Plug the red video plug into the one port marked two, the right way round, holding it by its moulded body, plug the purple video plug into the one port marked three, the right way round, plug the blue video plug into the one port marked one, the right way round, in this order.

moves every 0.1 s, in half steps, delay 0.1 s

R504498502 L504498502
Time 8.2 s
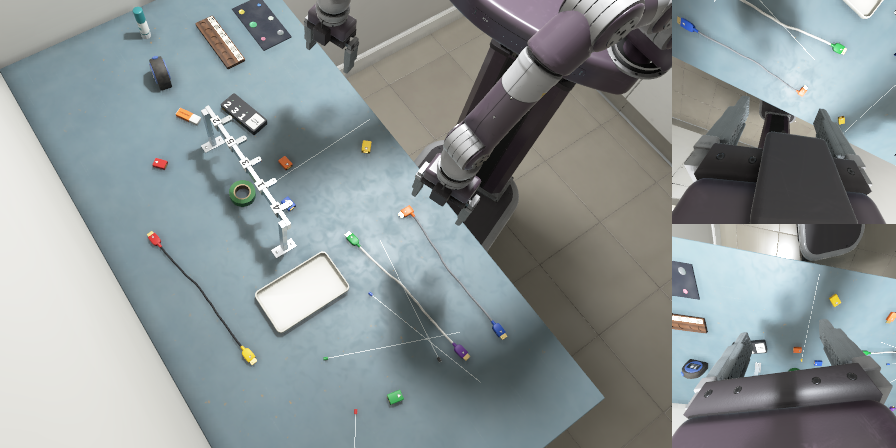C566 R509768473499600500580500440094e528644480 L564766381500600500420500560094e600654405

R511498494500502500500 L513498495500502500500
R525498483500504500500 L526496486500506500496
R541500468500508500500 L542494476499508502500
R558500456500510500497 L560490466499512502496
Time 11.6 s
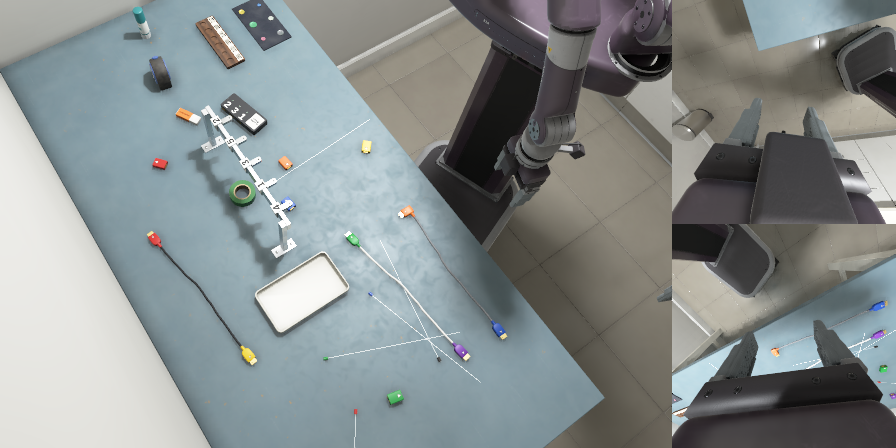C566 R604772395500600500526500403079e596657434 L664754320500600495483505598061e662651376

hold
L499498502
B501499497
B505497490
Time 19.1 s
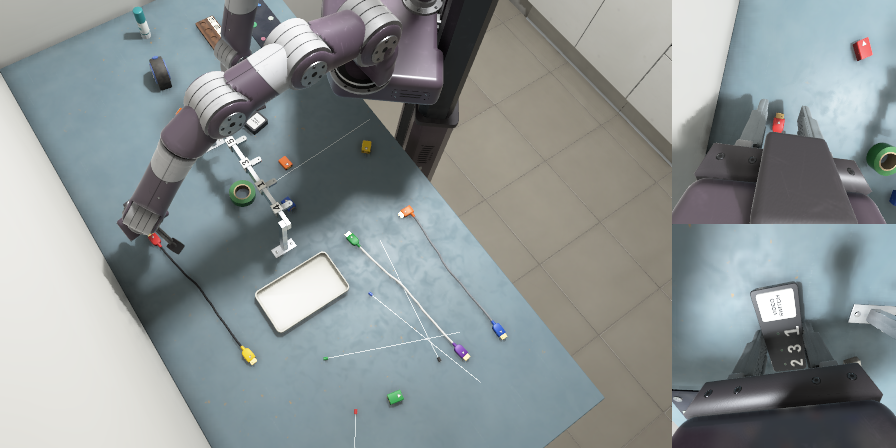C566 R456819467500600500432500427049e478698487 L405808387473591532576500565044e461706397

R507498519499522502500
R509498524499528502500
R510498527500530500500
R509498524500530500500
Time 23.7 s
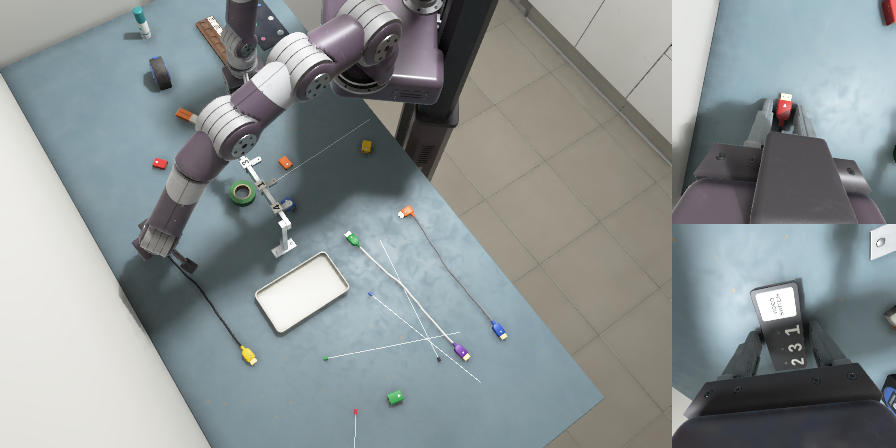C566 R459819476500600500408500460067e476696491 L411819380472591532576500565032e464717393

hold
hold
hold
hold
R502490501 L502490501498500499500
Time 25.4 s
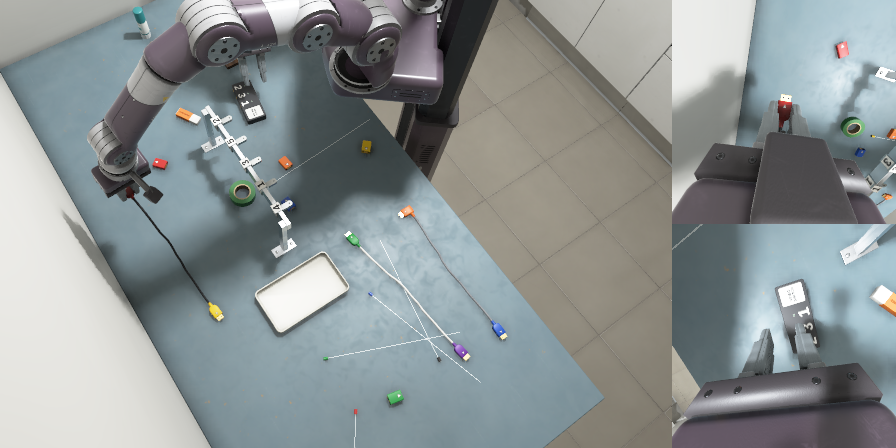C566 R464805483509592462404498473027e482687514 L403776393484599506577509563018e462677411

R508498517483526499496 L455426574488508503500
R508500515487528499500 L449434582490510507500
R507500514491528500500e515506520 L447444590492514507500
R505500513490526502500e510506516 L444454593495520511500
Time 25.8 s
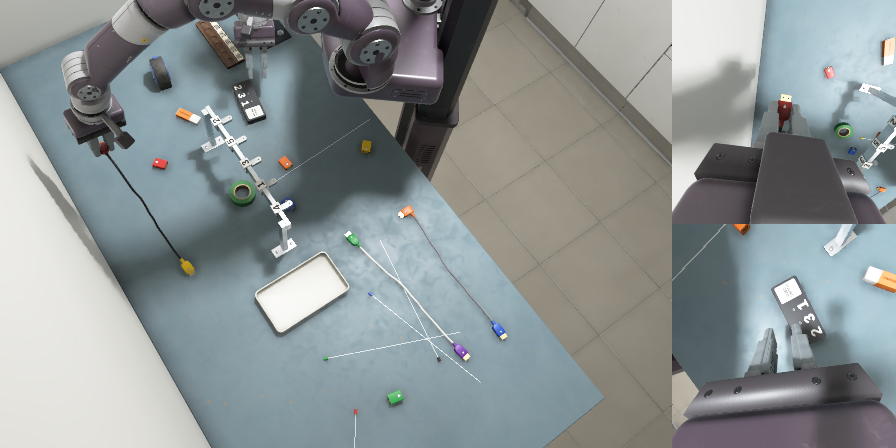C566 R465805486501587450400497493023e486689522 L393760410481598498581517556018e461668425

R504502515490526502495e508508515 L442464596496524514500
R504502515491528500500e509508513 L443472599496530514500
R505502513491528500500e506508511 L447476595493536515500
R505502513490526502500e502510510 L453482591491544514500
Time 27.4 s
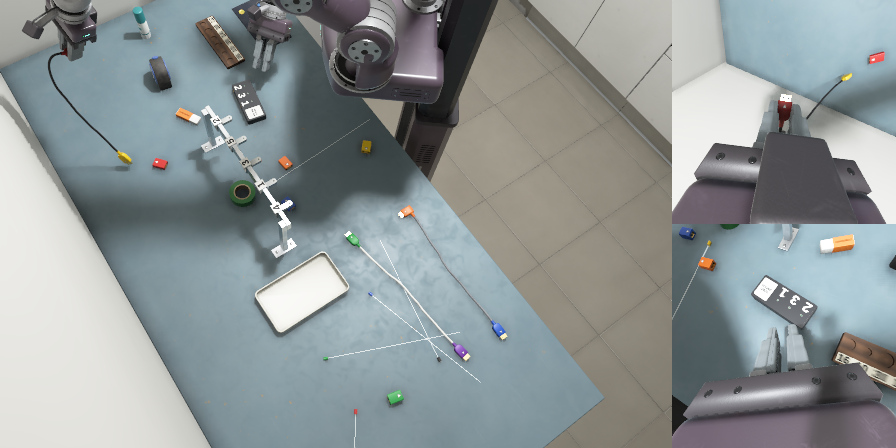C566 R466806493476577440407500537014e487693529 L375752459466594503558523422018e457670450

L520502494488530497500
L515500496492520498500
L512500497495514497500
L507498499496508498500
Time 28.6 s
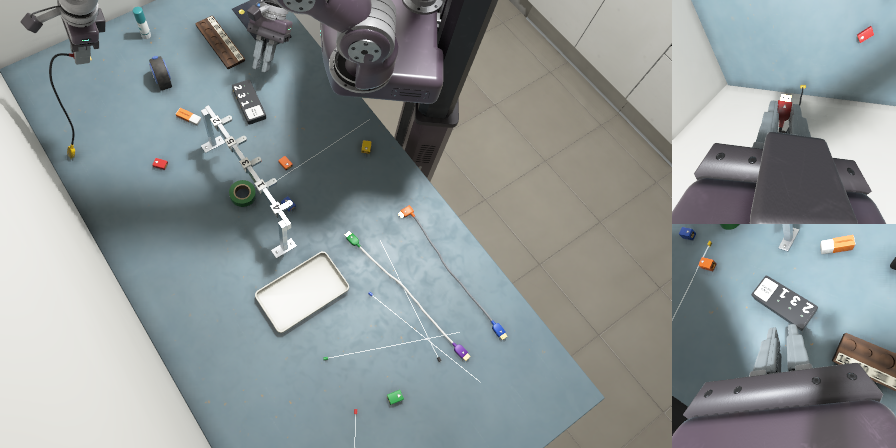C566 R467806492476577440407500537014e487693528 L379753457470595502539515409018e458668450

hold
hold
hold
hold
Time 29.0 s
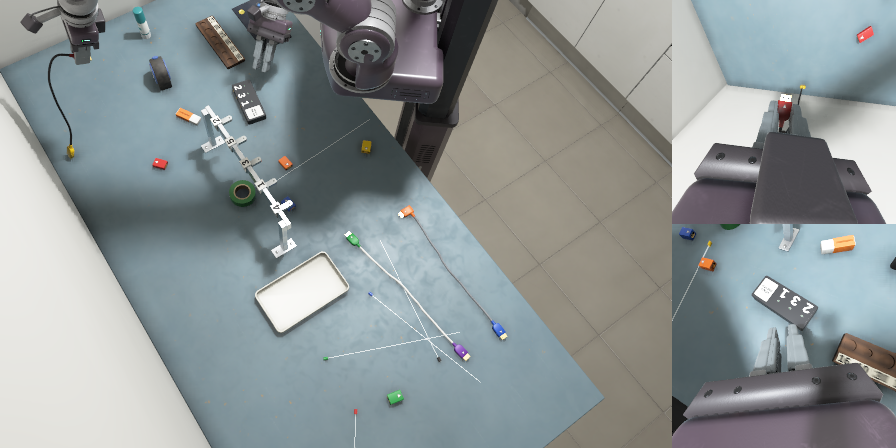C566 R467806492476577440407500537014e487693528 L378753457470595502539514409018e458668450

hold
hold
hold
hold
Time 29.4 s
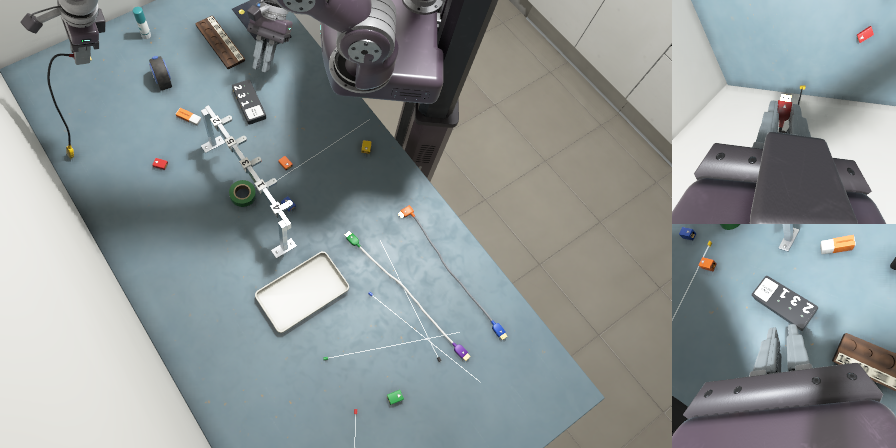C566 R467806492476577440407500537014e487693528 L378753457470595502539514409018e458668450

hold
hold
hold
hold
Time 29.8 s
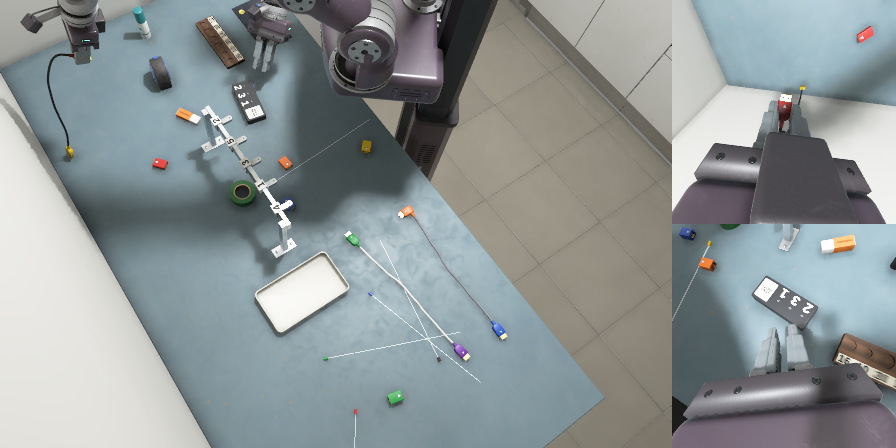C566 R467806492476577440407500537014e487693528 L378753457470595502539514409018e458668450

hold
R502502501 L504500502
R505510498497500501500e487514499 L515508505502502496500
R509520495e478526496 L528520511502502492500
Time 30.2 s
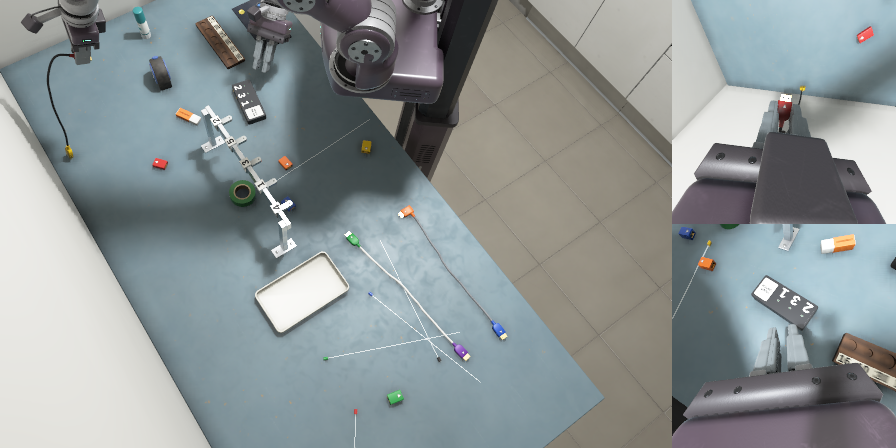C566 R467807492476576440407500537014e487693528 L379753457470595503539515409018e458668450

R509526495495500502500e478534496 L542534515504500486500e497506505
R511528496495500502500e479538497 L554546521504500482500e494508508
R511524496495500502500e484532497 L569560528504502478500e491514509
R510516498e489524499 L580570531506502474500e490520513
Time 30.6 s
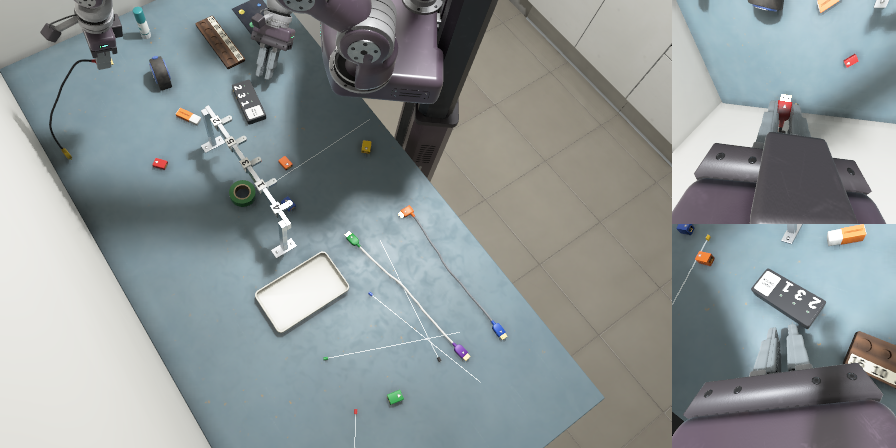C566 R469814491475574437407500537014e482702527 L391764462483598505540512409018e458669452

R504506500 L586572533507502470500
R502500501 L584570533509502471500
L584572533508502473500
L584572533506502472500
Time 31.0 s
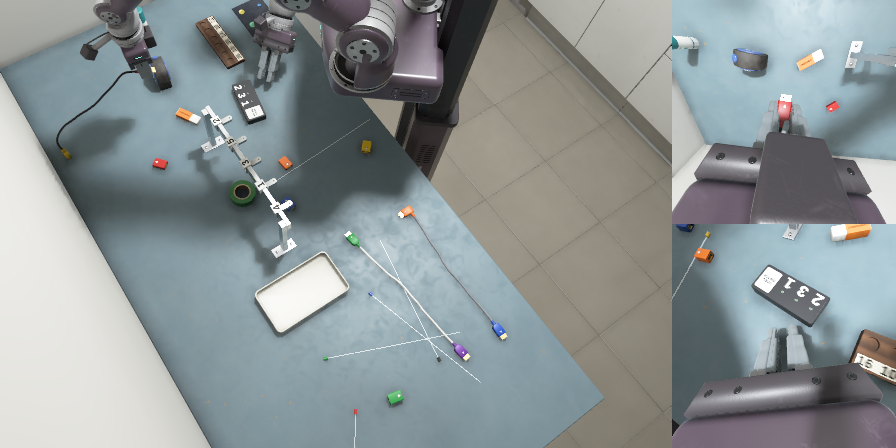C566 R469815491475573437407500537014e481703527 L407779468503599510540508409018e456673454

L585572531506502472500
L582570532508502473500
L575564528507502475500
L568560525506502478500
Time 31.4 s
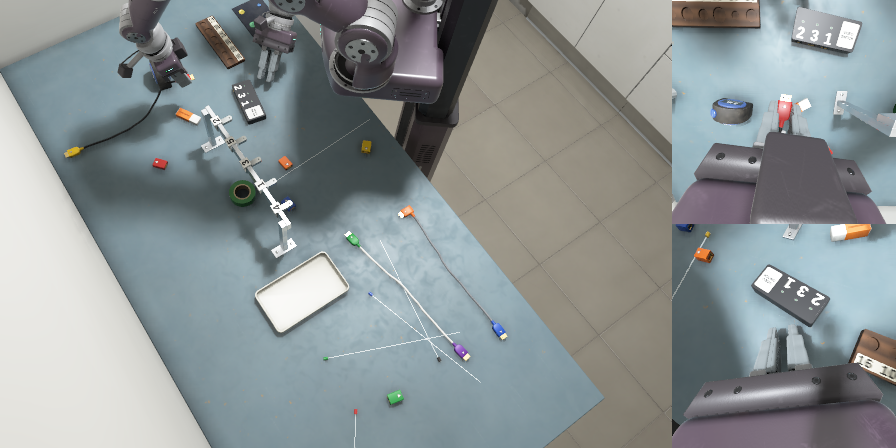C566 R469815491475573437407500537014e481703527 L425795475524596515540504409018e453683458

L557556520503502484500
L542548515503500488500
L533542511502500492500
L524536509
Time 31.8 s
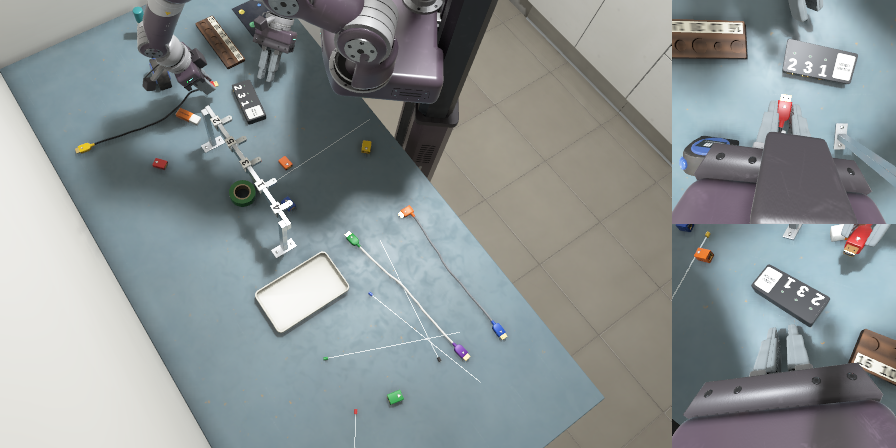C566 R469814491475573437407500537014e481703527 L436808479536592517540501408018e450694461

L519528507498500499500
L514520504
L508510502500500500500
hold
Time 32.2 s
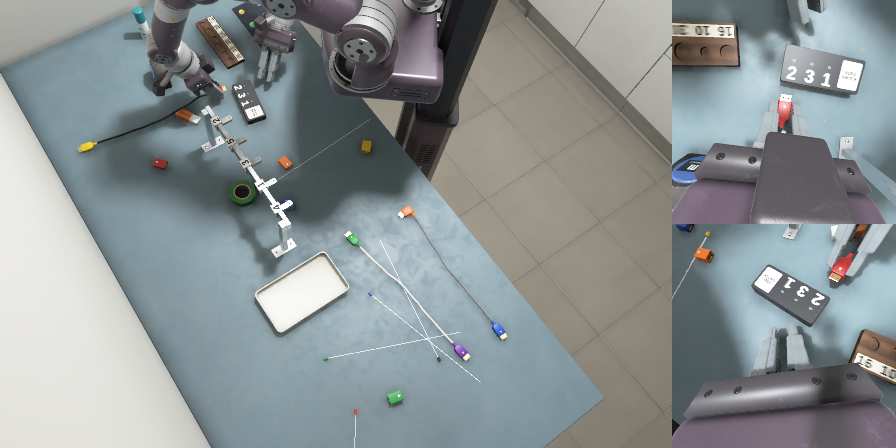C566 R469815491475573437407500537014e481703527 L440814481537592516540500408018e450700463

hold
hold
hold
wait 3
R497504496502500501500 L506504501
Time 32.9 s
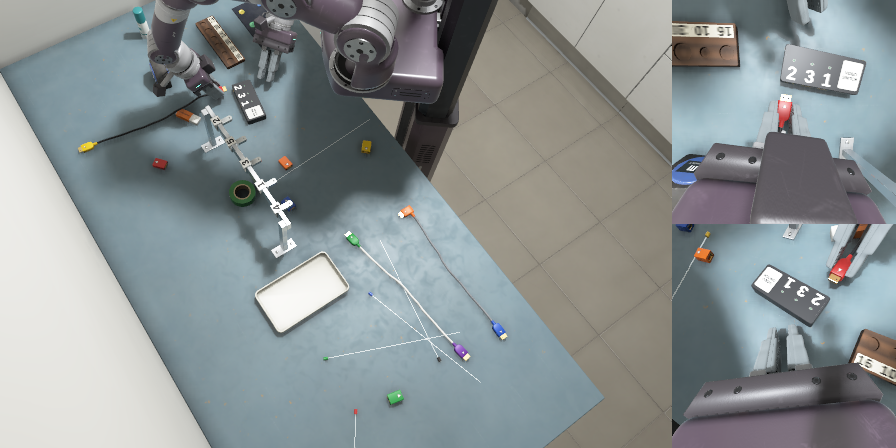C566 R469815491475573437407500537014e481703527 L440814481537592516539500408018e450700463

R492508494503500499500 L510508502
R491510496504500497500 L512510503501502498500
R489508495504498500500 L513510501
R491508496504498500500 L511510501
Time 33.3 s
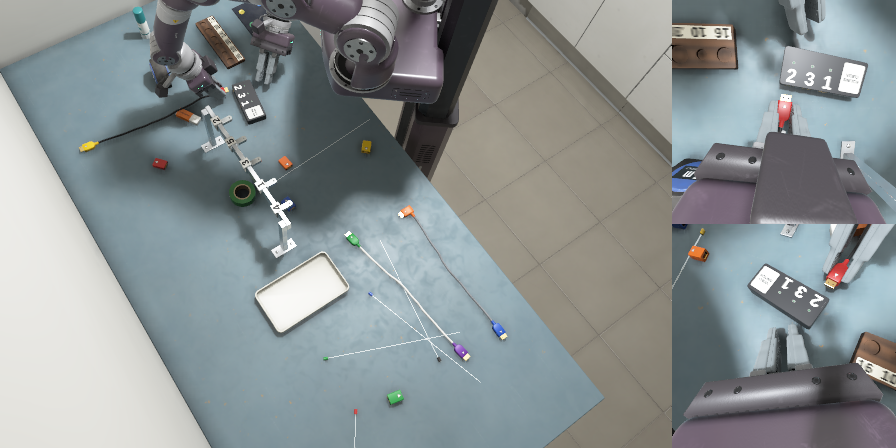C566 R467816490476575438407501537014e480704526 L441816481538591516539500408018e450701463

R494508495504500500500 L511510501
R495504496 L508506502
hold
hold
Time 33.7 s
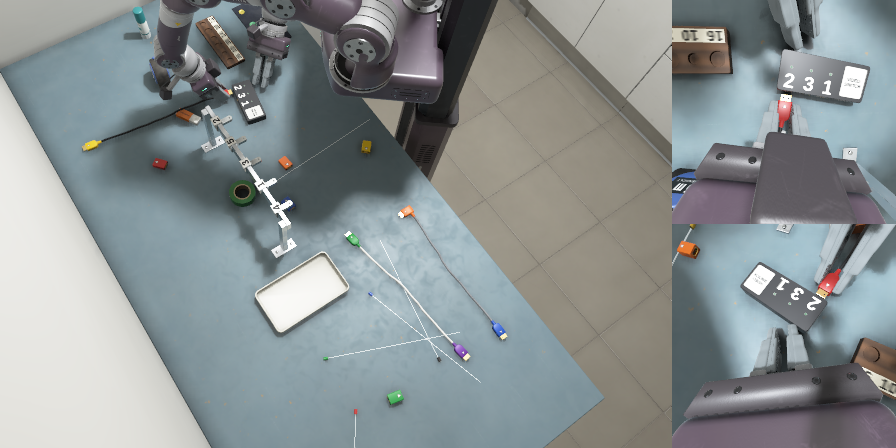C566 R465818489476576440407500536014e480705524 L443818481538591516539500408018e450703464

hold
hold
hold
hold
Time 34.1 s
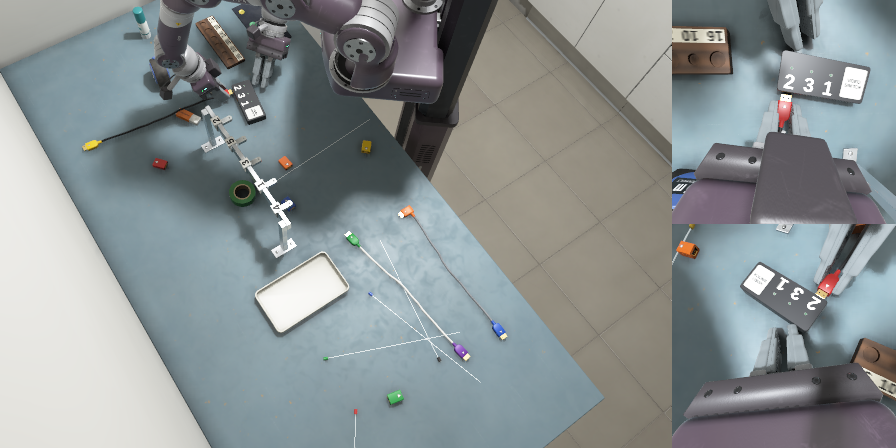C566 R465818489476576440407500536014e480705524 L443818482538591516539500408018e450703464

hold
L504498500
L506498501
L505498503
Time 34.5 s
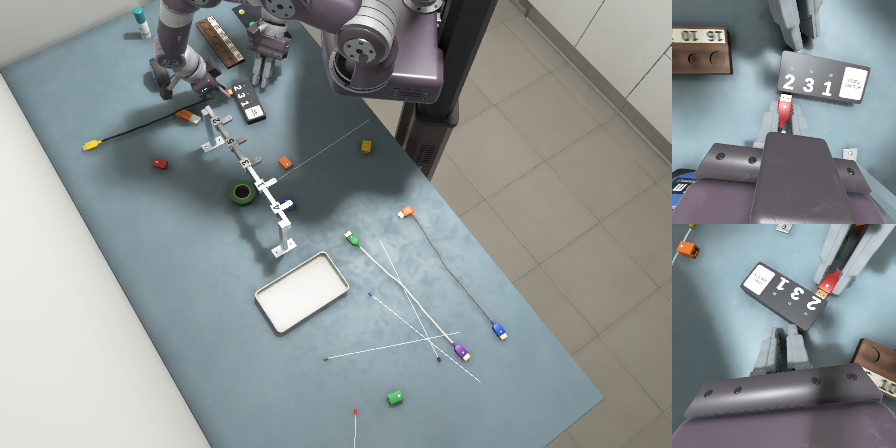C566 R465818489476576440407500536014e480705524 L443818481538591516539500408018e450703464

L505498503
hold
L506500501
L506500501
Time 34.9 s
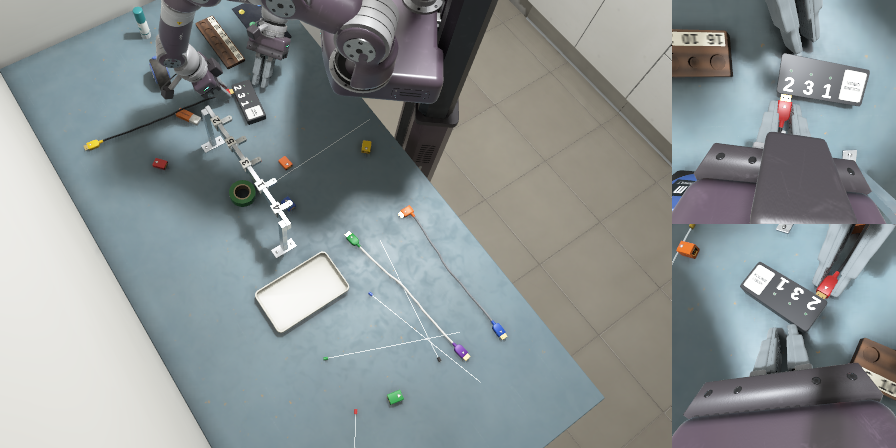C566 R465818489476576440407500536014e480705524 L444818482538591516539500408018e450703464

L508500502
L510500502
L512500503
R500498500500500500500 L512500503
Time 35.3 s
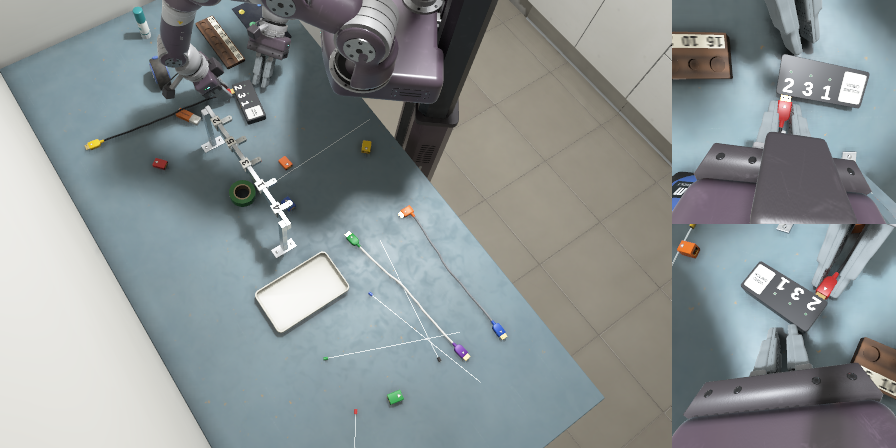C566 R466818489476576440407500536014e480705524 L444818482537591516539500408018e450702465

L510500502
hold
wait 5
R495500497 L510500502
R493500497 L514500504
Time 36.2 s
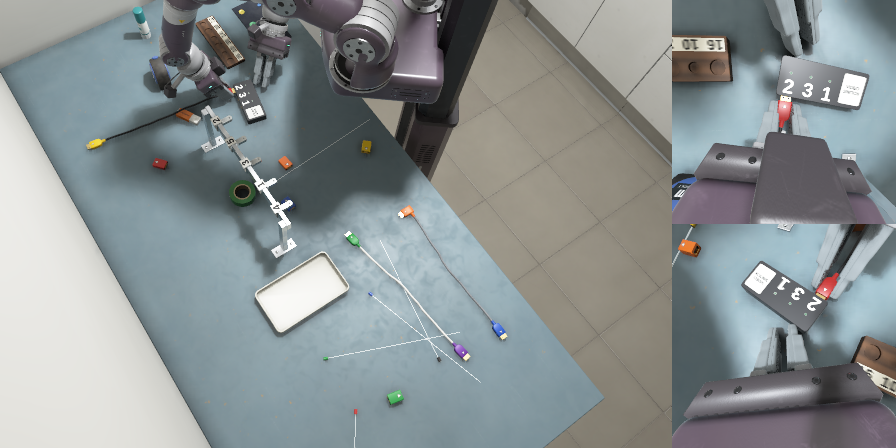C566 R466818489477577440407500536014e480705524 L445818483537591516539500408018e451702465

R491500496 L515500505
R489502495 L518500504
R487502494 L520500505
R485502493 L522500506
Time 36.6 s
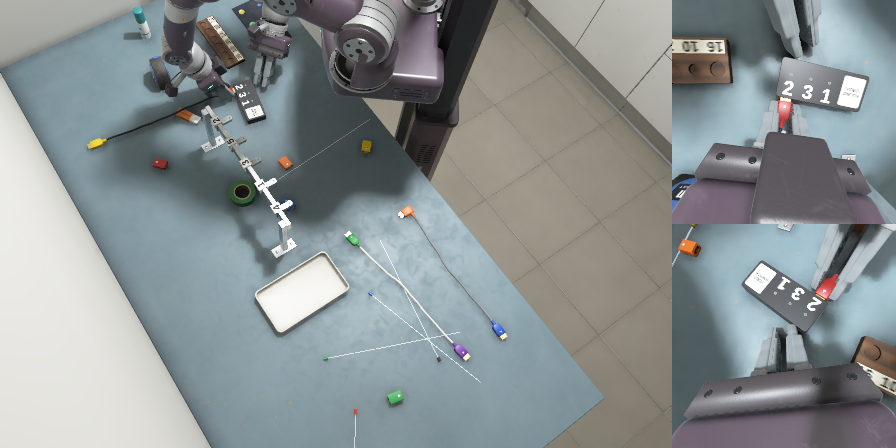C566 R466818489477577440407500536013e480705525 L446818483536592516539501408018e451701466

R482504492 L523500507
L525500507
R480504491
hold
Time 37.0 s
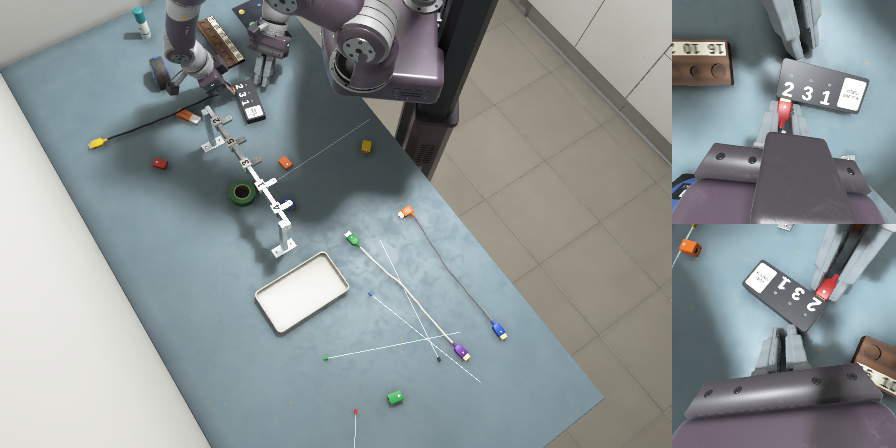C566 R466818489478577440407501536012e480705525 L446818484534593515539501408019e451700466

hold
L521500503
L519500502
hold
L518502504
L519504502
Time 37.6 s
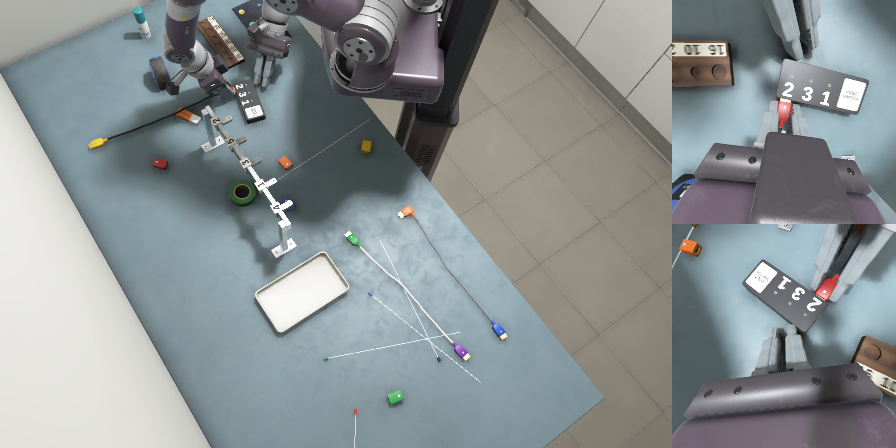C566 R466818489478576440407501536012e480705525 L446817484535592515539501408018e451701466

hold
L520502500
L521500499
L520500500
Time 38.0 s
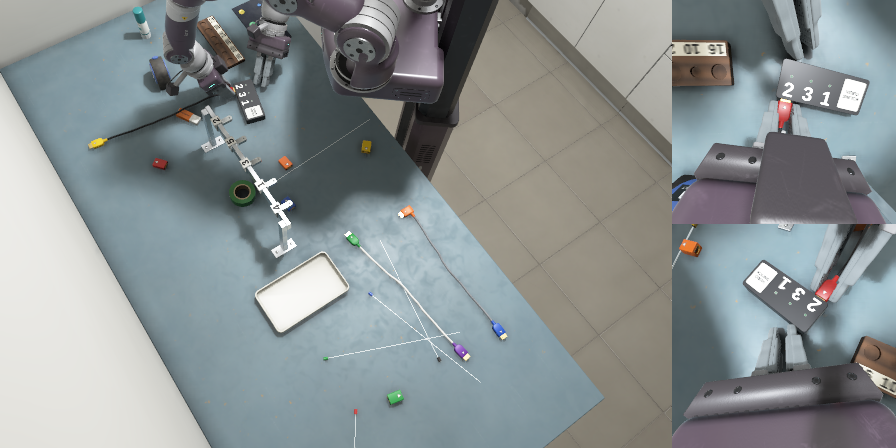C566 R466818489478576440407501536012e480705525 L446818484535592516539501408018e451701466

hold
L521500503
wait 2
L522498504
L524498505
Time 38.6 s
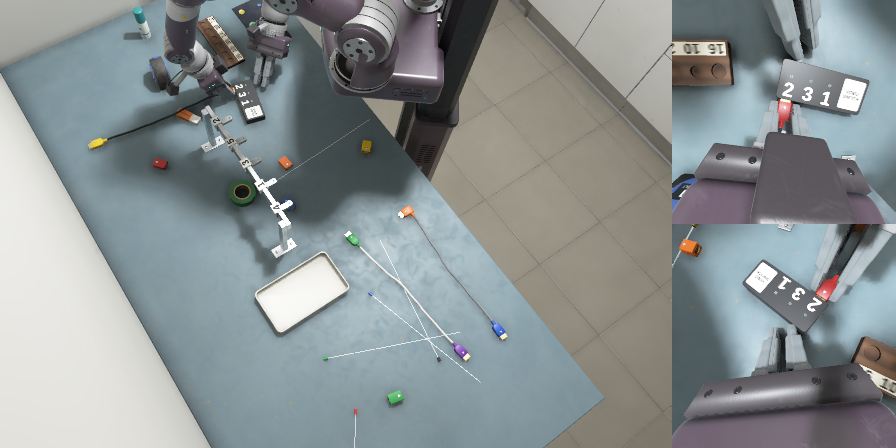C566 R466818489478576440407501535012e480705525 L446818484535592516539501408019e451701466

L523500507
L522504506
hold
L523506502
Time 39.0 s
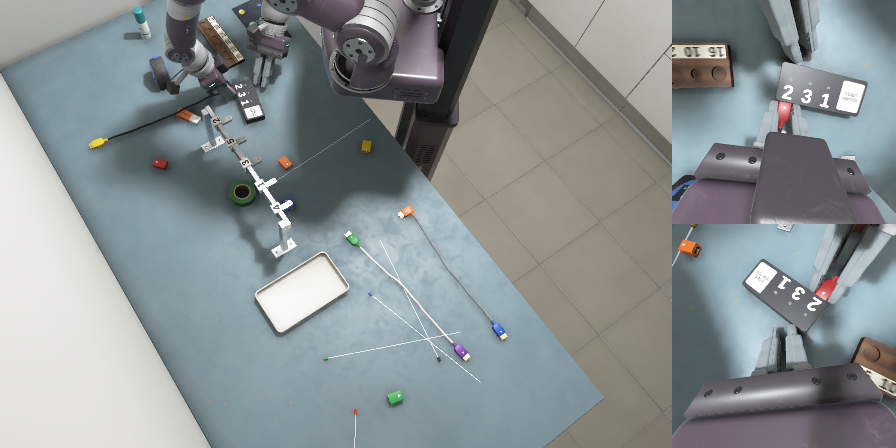C566 R466818489477577440407501536012e480705525 L446817484535592515538501408019e452700466

L524504500
L524502500
hold
L522502504
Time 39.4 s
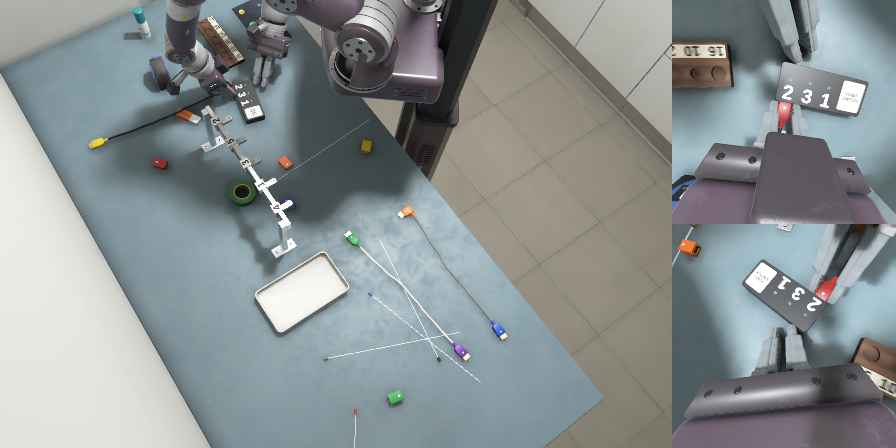C566 R466818489478577440406500535012e480705525 L447818484535592516539501408019e452700466

hold
hold
R488502492 L517502501
R494500495 L513502500
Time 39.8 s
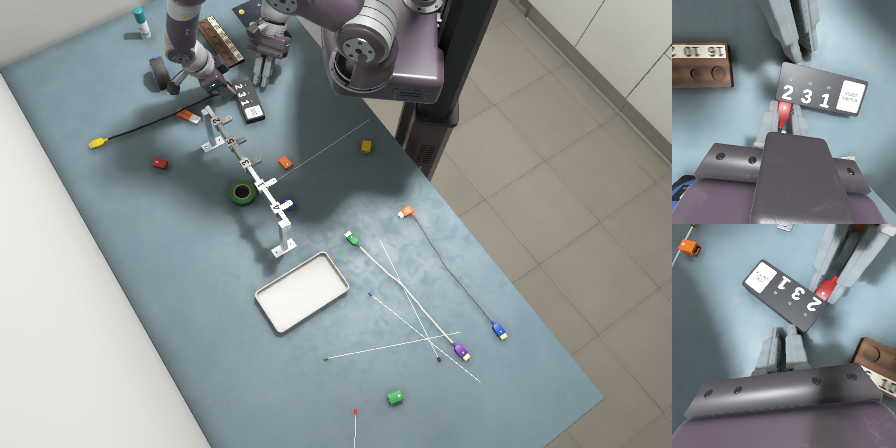C566 R466818489478577440406500535012e480705525 L447817484535592515538501408019e452700466

R497498496 L510500498
R500496500 L505500498
R504494502 L502500496
R508494502 L497498496
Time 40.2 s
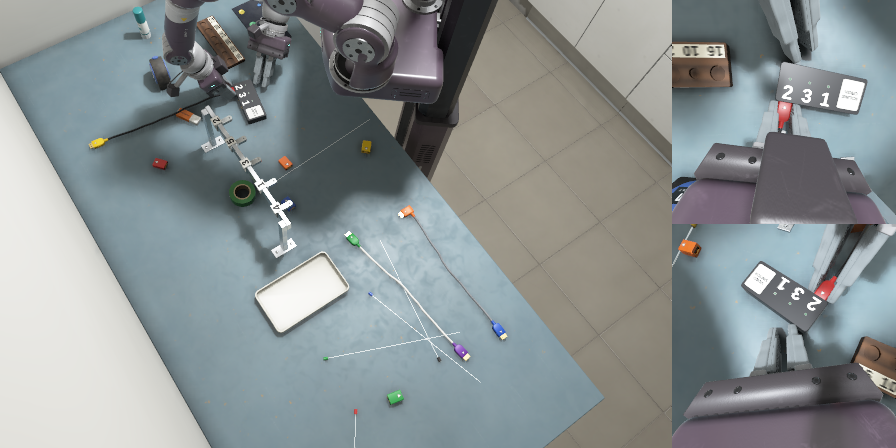C566 R466818489477576440407500536014e480705525 L447818483537591516539500408019e451701466

R508498502 L495498497
hold
hold
R502498501
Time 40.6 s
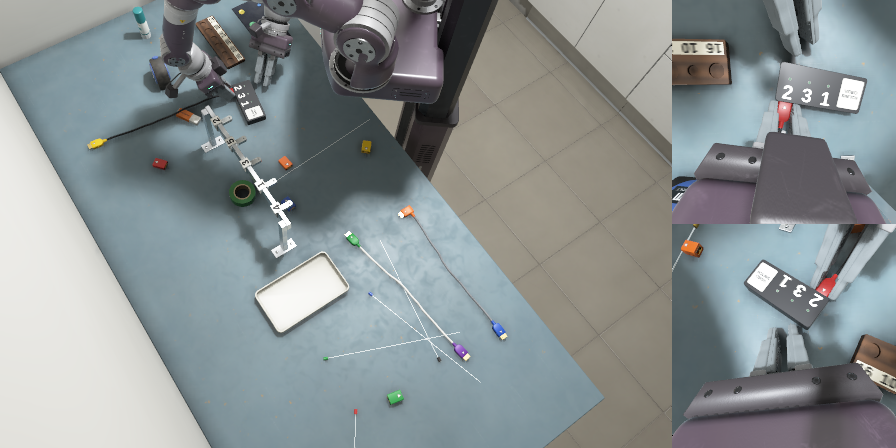C566 R467817490476576440407500536014e481704525 L446818483538591516539500408019e451702465

hold
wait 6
L500500500500500500513
hold
hold
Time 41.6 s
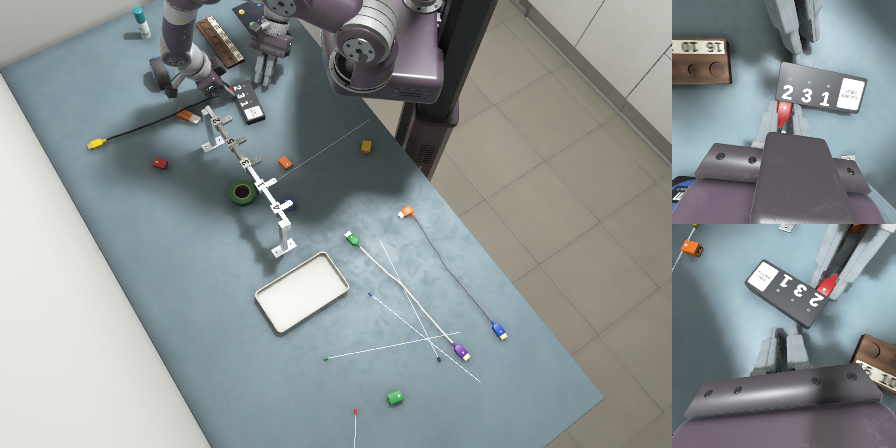C566 R467817490476576440407500536014e480704525 L446818483538591516539500408031e451702465

hold
L504498500
hold
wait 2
L498480499
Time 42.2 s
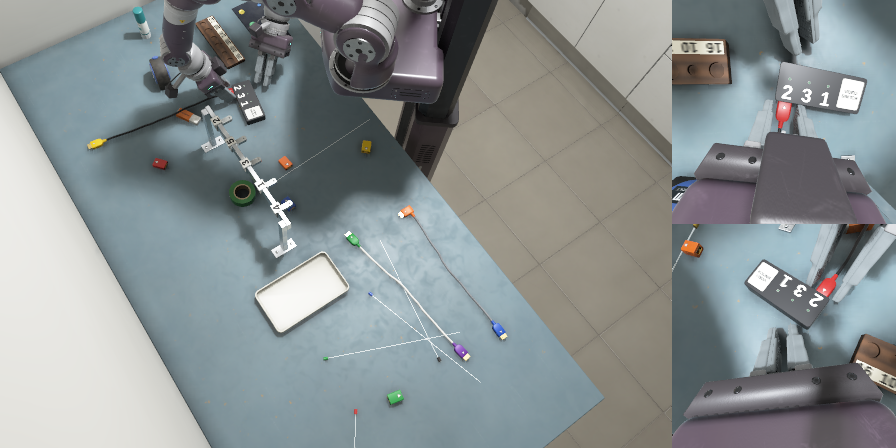C566 R467817490476576440407500536014e480704525 L446818483538591516539500408032e451702465

L496458498
L496436498497496505500
L495418497492492512500
L491396496484484521500
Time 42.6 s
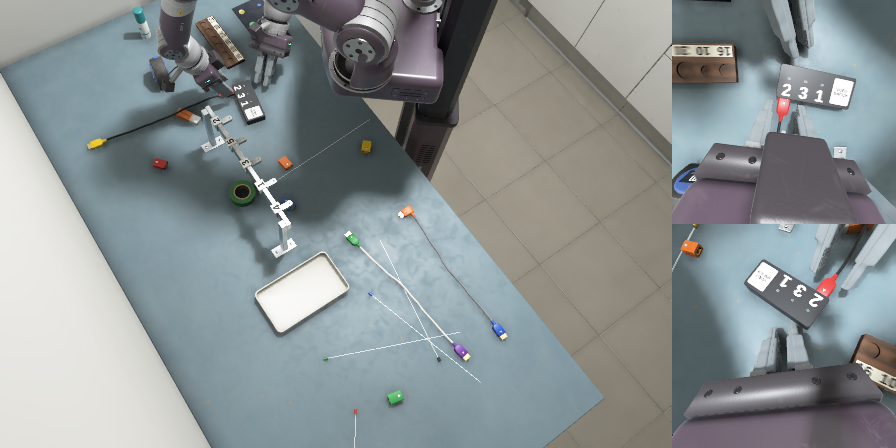C566 R467817490476576440407500536014e480704525 L445810483536592516540500408032e452694465

L488380492478474529500
L489386482477462531500
L489398466478452529503
L492424446482442520500
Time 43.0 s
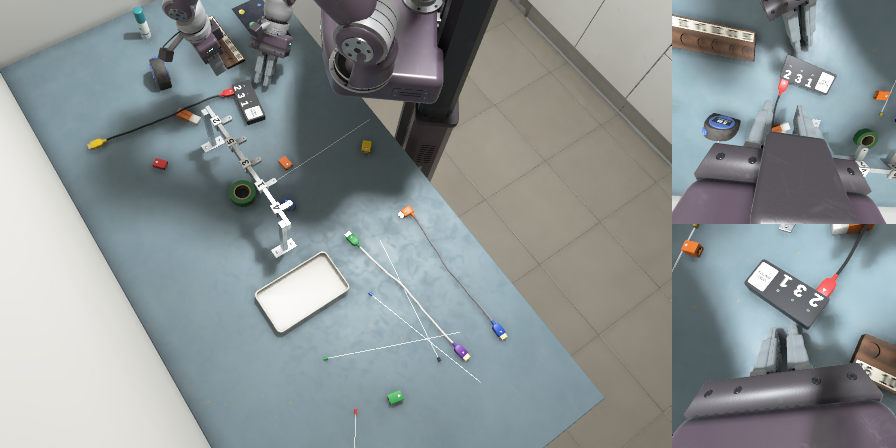C566 R467817490476576440407500536014e480704525 L442786480513599507558498418032e465667465

L496450432488438512500
L499470422493436506500
L502482415496434503500
L505488414497434501500
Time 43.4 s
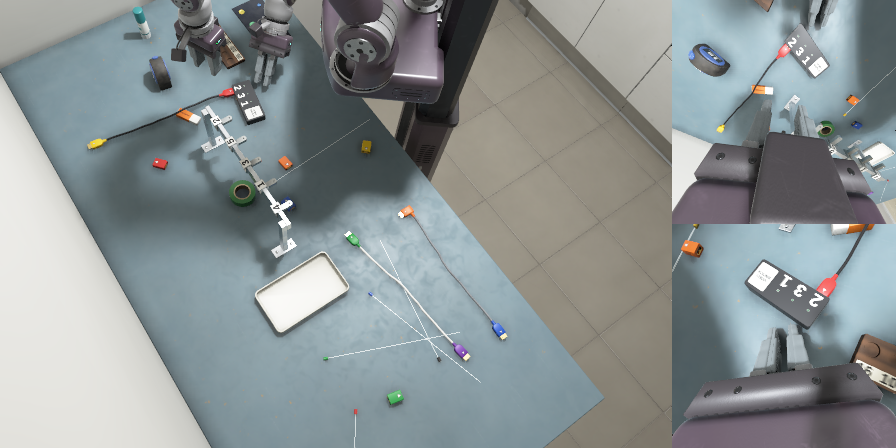C566 R467817490476576440407500536014e480704525 L440773466500600501588501453035e473655457

L505490414498432499500
L505490414498432499500
L505490414498432499500
L507490413498432499500
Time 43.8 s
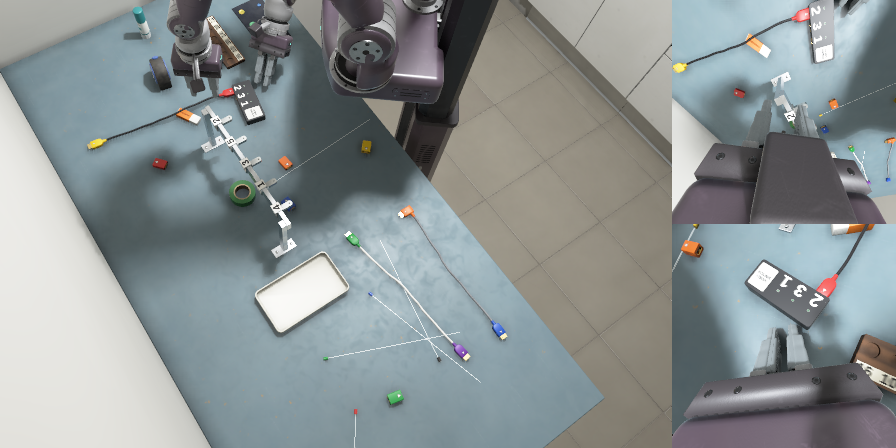C566 R467817490476576440407500536014e480704525 L441770445499600501600501509035e475652442

L509492414498434499500
L512494417498434499500
L518494418498432499500
L528496420498434499500
